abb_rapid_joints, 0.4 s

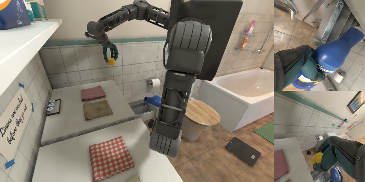R joints 110 11 -115 87 -74 109 -9, 494 -90 1175, 0 -1 -100, -23 -97 1, 42, tips 15 17 124, 22 71 125, 4 75 126, -12 70 122. L joints 2 24 -98 106 139 45 37, 94 -152 869, 29 -95 -8, -22 -14 97, 53, tips 14 -15 124, 21 -83 125, 4 -83 125, -13 -85 122. Torso joints 499. Base. Camera 66 667 1439, 25 -82 -52, -95 -30 3
T_ROB_R: MoveAbsJ [109.9,11.1,-115.0,86.9,-74.4,108.6,-9.0], vmax, fine, tool0;
T_ROB_R: g_MoveTo 41.7;
T_ROB_R: Set_thumb [15.4,16.5,124.2];
T_ROB_R: Set_index [21.5,71.0,125.2];
T_ROB_R: Set_middle [3.8,75.4,125.5];
T_ROB_R: Set_ring [-12.2,69.7,121.9];
T_ROB_L: MoveAbsJ [2.5,24.3,-98.4,105.9,139.2,44.8,36.7], vmax, fine, tool0;
T_ROB_L: g_MoveTo 53.1;
T_ROB_L: Set_thumb [13.5,-14.7,124.1];
T_ROB_L: Set_index [20.9,-82.8,125.5];
T_ROB_L: Set_middle [3.7,-82.7,125.4];
T_ROB_L: Set_ring [-12.5,-84.8,121.7];
Set_torso [499.0];
Set_base [0.0,0.0,0.0];

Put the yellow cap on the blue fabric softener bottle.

T_ROB_R: g_MoveTo 27.0;
T_ROB_R: Set_thumb [15.0,23.2,123.3];
T_ROB_R: Set_index [21.4,68.0,124.7];
T_ROB_R: Set_middle [3.9,72.9,124.4];
T_ROB_R: Set_ring [-12.8,67.4,121.1];
T_ROB_L: MoveAbsJ [1.9,23.5,-99.0,106.3,136.3,50.1,32.9], vmax, fine, tool0;
T_ROB_L: g_MoveTo 38.4;
T_ROB_L: Set_thumb [17.9,-48.1,115.3];
T_ROB_L: Set_index [20.4,-60.2,122.4];
T_ROB_L: Set_middle [4.3,-68.7,122.5];
T_ROB_L: Set_ring [-12.4,-79.3,121.4];
Set_base [0.2,0.0,0.0];
